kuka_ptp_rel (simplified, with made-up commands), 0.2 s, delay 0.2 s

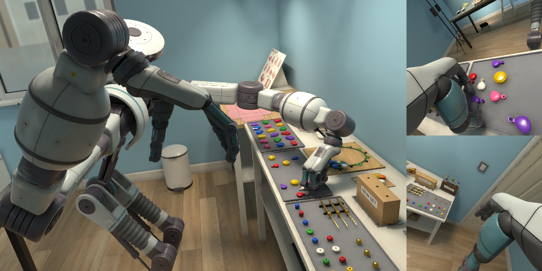R joints 16 82 65 97 87 -105 0, 475 -703 1300, 0 0 -100, 100 0 0, 119, tips 21 -14 152, 30 130 154, 6 130 155. L joints 111 5 -90 52 121 -84 -91, 778 -152 863, 0 1 -100, 70 72 0, 13, tips 24 -34 133, 26 -82 135, 8 -54 93. Torso joints 409. Camera 611 -1231 1546, -19 91 -37, 98 15 -13

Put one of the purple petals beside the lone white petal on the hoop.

L: PTP_REL {A1 -0.06, A2 -0.25, A3 0.03, A4 -0.49, A5 -0.01, A6 -0.42, A7 -0.62}
L: GRIP(4.8)
L: SET_index({index_x 1.3, index_y 3.8, index_z 0.1})
